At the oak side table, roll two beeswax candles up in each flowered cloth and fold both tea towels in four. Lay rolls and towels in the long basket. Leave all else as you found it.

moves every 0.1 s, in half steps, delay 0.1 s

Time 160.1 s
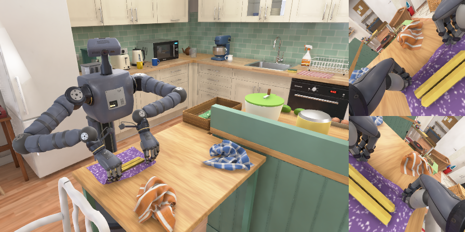C524 R434666461507600502584495446000t515539624i521550626m504551624r487547621l472549609e331633478 L465666492499600493445505583000t514460625i520449626m503451625r487453622l472451609e505612577

R490484507495500491500 L494488511492500494500
R490488507496500493500 L494490511492500494500
R491492505495500494500 L497492508496500496500
R494494503496500496500 L500496506497500497500
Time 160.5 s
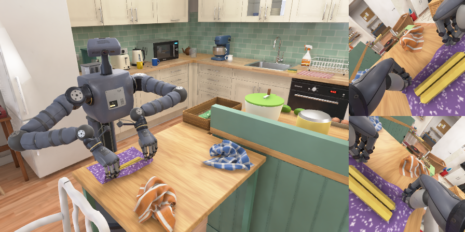C524 R432663462513599498583488446000t515540624i521551626m504551624r487547621l472549609e326630479 L463663494502599487446512583000t514460625i520449626m503451625r487453622l472451609e506611578

hold
hold
hold
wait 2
R497496500499500499500 L500496506499498499500
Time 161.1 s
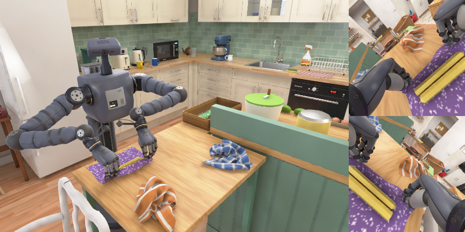C524 R432663463514599497583486446000t515540624i521551626m504551624r487547621l472549609e324629480 L463663494503599486446514583000t514460625i520449626m503451625r487453622l472451609e506611578

R493492504497500497500 L496492507497498497500
R490488507495500494500 L493490510495500494500
R488486511495500491500 L490488512492500494500
R485488514495500491500 L488488514492500494500e499492499
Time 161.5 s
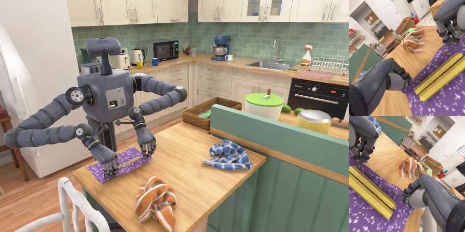C524 R430661464519598495583482447000t515540624i521550626m504551624r487547621l472549609e321626481 L461661496506598482446519582000t514460625i520449626m503451625r487453622l472451609e506610578

R485490514493502490500 L487490515492498494500e501490499
R483494514493502490500 L485494517490498493500
R483496514493500490500 L484500518490500493500
R483496514493500490500 L484498515490500493500
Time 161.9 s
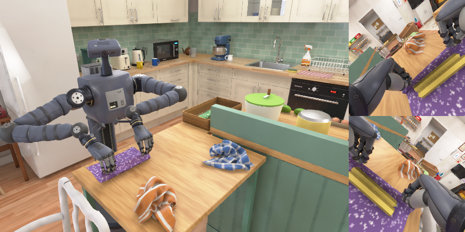C524 R427660467526596490581473447000t515540624i521550626m504551624r487547621l472549609e314619483 L458659499511596474447527580000t514460625i520449626m503451625r487453622l472451609e505610577

R483500516493500490500 L485502517490500493500
R484502515493500490500 L485504517492500494500
R484504515495500491500 L484506518492500494500
R481504515495500491500 L485506517492500494500
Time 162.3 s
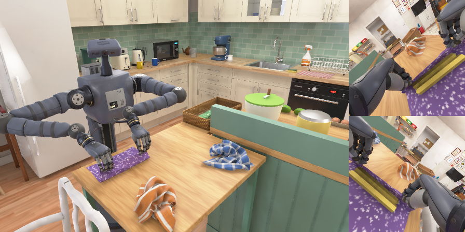C524 R424660471532593485578465449000t515540624i521550626m504551624r487547621l472549609e310608485 L455660502516593468448536578000t514460625i520449626m503451625r487453622l472451609e504612576

R481504515495498491500 L484506515492500494500
R484508515496498493500 L484506515493500496500
R485510514496500493500 L485508517493500496500e493502493
R485510514496500493500 L488510514495500494500
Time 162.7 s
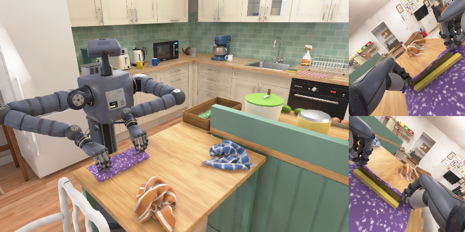C524 R421661474538591482576458451000t515540624i521550626m504551624r487547621l472549609e309599487 L451661505519590462450542575000t514460625i520449626m503451625r487453622l472451609e503613574

R487512512497500494500 L487514512496500496500
R488514511496500496500 L488514511496500498500
R490512510497500497500 L490510510496500498500
R493508507499500499500 L494508508497500497500
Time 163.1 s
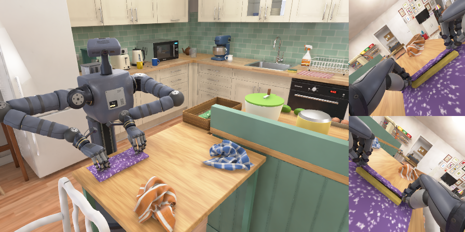C524 R419664476541589479575454452000t514540624i521550626m504551624r487547621l472549609e308598487 L449664507521589459450546574000t514460625i520449626m503451625r487453622l472451609e501615573

R494506505499500499500 L496508507
hold
hold
L500502500
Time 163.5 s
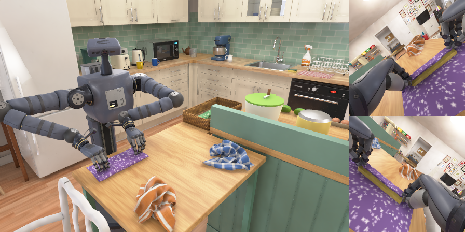C524 R418665477542588479574453452000t514540624i521550626m504551624r487547621l472549609e308598487 L448665508522588458451547573000t514460625i520449626m503451625r487453622l472451609e500617573

Rt503524490i498485494m500495498
Rt503520492i498487495m500496498 Lm501506496
Rt502512495i499494497m500501499r500505501l499505501 Lt503479491i500510496m501500498r500494500l499495501
Rt501497499i500508501m500511501r499515501l499512501 Lt502499497i501495499m501489500r499487500l498487501
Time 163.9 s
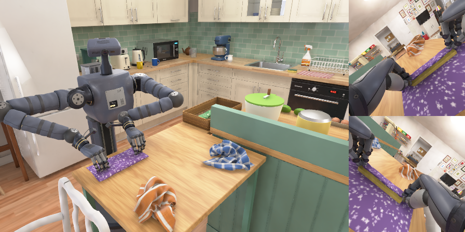C524 R418665477542588479574453452000t514540624i520551626m504551624r487548621l472550609e308598487 L448665508522588458451547573000t514459625i520448626m503450625r487452622l472450610e500617573

Rt501487500i501516501m500517501r499518501l500516501 Lt501514499i501486500m501488500r499480500l500482500
Rt502486500i500519499m500515501r501513500l501516500 Lt501517500i500483500m500485501r500484500
Ri500514498r501509499 Lt500516501i500486500m500489501r501490500l501493499
Ri500506499l501506499 Lt500506500i500495499l501495499
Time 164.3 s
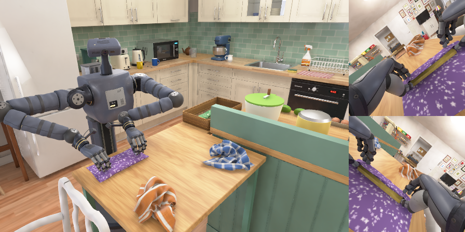C524 R418665477542588479574453452026t515526624i521567625m504568625r488566622l472569610e308598487 L448665508522588459451547574026t515474624i521432626m504433625r487432622l472432610e500617573

Rt500499500r500503500 Lt500501500m500498500
R500500500l500501500 Li500501500
hold
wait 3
R499496501503500500500 L500496500500502500500
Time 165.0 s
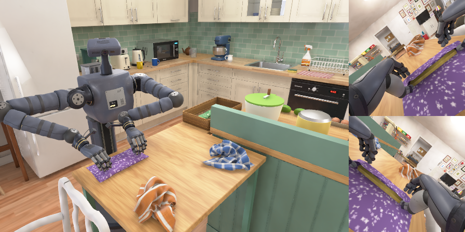C524 R418665477542588479574453452029t515525624i521568625m504569625r488569622l472571609e308598487 L448665508522588459451547574029t515475624i521432625m504431625r487431622l473429609e500617573

R499494501503498500500 L500494500500502503500
R501490501503498500500 L499490501501502504500
R501488501504498502500 L497488500501504504500
R501486501504498502500 L499486499501502504500
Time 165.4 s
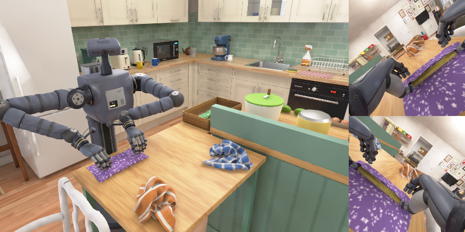C524 R418663478542589481575454452029t515525624i521568625m504569625r488569622l472571609e308595488 L448663508520589459451545575029t515475624i521432625m504431625r487431622l473429609e501616574

R500486500503500500500 L500486497
R500486500503500500500 L500488497500500503500
R503488500 L501490499
R504492499 L501490499
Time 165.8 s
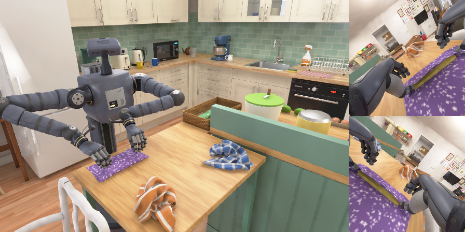C524 R418660478542589484575456451029t515525624i521568625m504569625r488569622l472571609e308592488 L448661508517590459451544575029t515475624i521432625m504431625r487431622l473429609e502615574

R503494500 L501492499
hold
hold
R500500500
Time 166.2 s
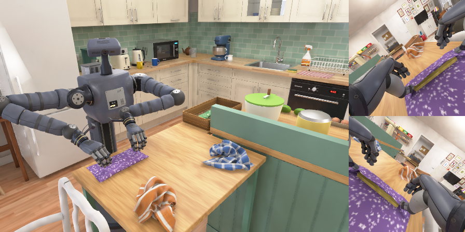C524 R418659478542589484575456451029t515525624i521568625m504569625r488569622l472571609e308592488 L448659508517590459451544575029t515475624i521432625m504431625r487431622l473429609e502614574

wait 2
R504500499 L500500497500502500500
R510500499501500501500 L500500492501502501500e499494499
R514500498503498500500 L503498486500500503500e503492500
R519500496503498500500 L505498482500500503500e504494502
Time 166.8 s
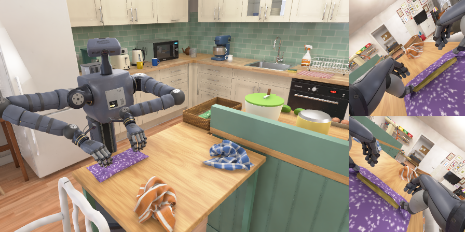C524 R420659477541590485576457451029t515525624i521568625m504569625r488569622l472571609e308593488 L448659506516590459451543576029t515475624i521432625m504431625r487431622l473429609e502614574

R520500498 L506500480500502503500
R519500496503500500500 L506500480500502503500
R520500495 L505500482500502503500
R520500495501498499500 L506500483
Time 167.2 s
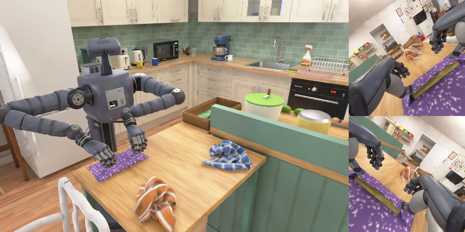C524 R424660476541590487576458451029t515525624i521568625m504569625r488569622l472571609e309600486 L449659502514590459451542576029t515475624i521432625m504431625r487431622l473429609e503613575

R519502496501498499500 L506502483497500503500
R517504495501498499500 L506504483496502501500
R514508495500498497500 L507508487496502501500
R509512497500500497500e503534503 L504514493
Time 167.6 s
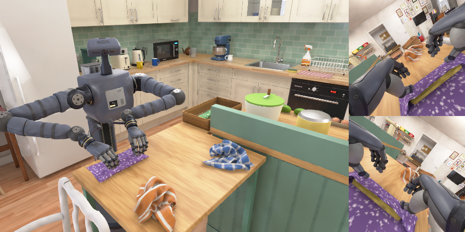C524 R428661475543590488576457452029t515525624i521568625m504569625r488569622l472571609e310611485 L451660498512589457451543576029t515475624i521432625m504431625r487431622l473429609e503614575

R500514503500500497500 L497514500497500500500
R493512507 L490510507
R488504511 L487504512
R485500514 L487502515e493498493
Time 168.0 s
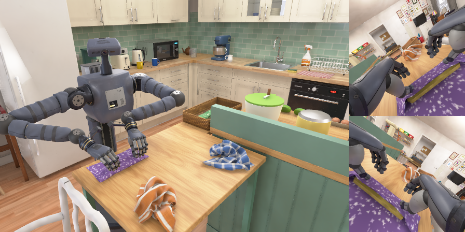C524 R428663476544589488576456452029t515525624i521568625m504569625r488569622l472571609e310612486 L450663498512589456451544575029t515475624i521432625m504431625r487431622l473429609e503616575

R485502514 L487502515
R487504515 L485502514
R485506514 L485506514
R487508512t500498501 L487510512
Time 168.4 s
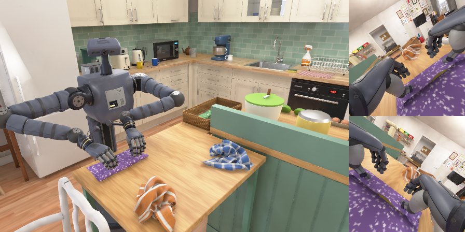C524 R424663479544589488576456452026t515527623i521568625m504569625r488569622l472571609e309605486 L446663501512589456451544575027t515473624i521432625m504431625r487431622l473429609e502616574

R487512512499500499500t499497501 L487512512499500499500
R486516511497500497500t499495502 L488516511497500497500t500505501
R487518510499500496500t499493502 L488518511497500497500
R490516510497500494500t499494501 L490514510494500497500t499506502
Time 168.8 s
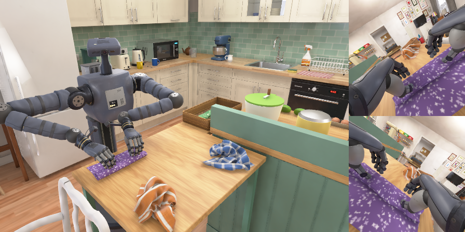C524 R421665482546588487575454452027t515527624i521568625m504569625r488569622l472571609e310600486 L444665505513588454452546575027t516474624i521432625m504431625r487431622l473429609e500619573

R487510512497500494500t500497500 L488508514494500497500t499503501e489506491
R485504514499500496500t500499500 L485506517496500496500e486504488
R490502510497500497500t500502500 L485504514497500497500t499500500m500502500e489506491
R494502505 L487502512t500498499e492506494
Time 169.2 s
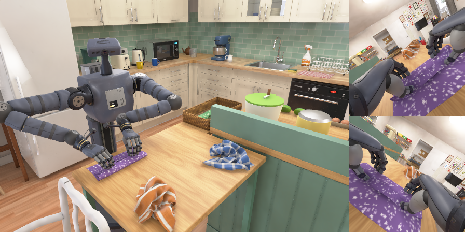C524 R419667485549586485573450453031t515523625i521568625m504569625r488569622l472571609e310598486 L440667508515586451453550573031t515477625i521432625m504431625r487431622l473429609e497621571

L493500507
hold
Lt500499500
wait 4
L500502500
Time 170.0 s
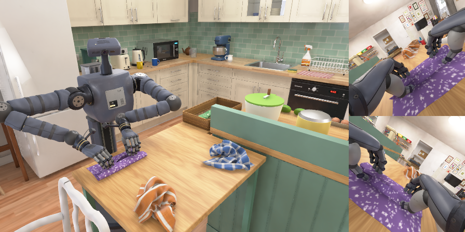C524 R418667485549586485573450454029t515525625i521568625m504569625r488569622l472571609e310598486 L439667508515586451453550573028t515475624i521432625m504432626r487431622l473429609e497621571

hold
R500502500e497502500 Le497494500
Re497504500 Le497488500
Re496506501 Le496486501
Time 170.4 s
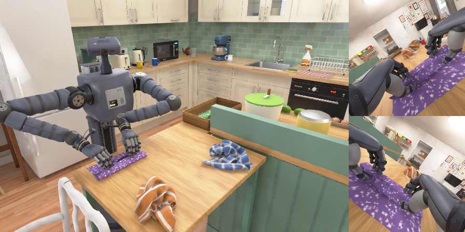C524 R418667485549586485573450454029t515525625i521568625m504569625r488569622l472571609e309598486 L439667508515586451453550573028t515475624i521432625m504432626r487431622l473429609e496620571

Re496506504 Le494486503
Re496506504 Le494484503
Re497504506 Le493482501
Re497502506 Le493482501
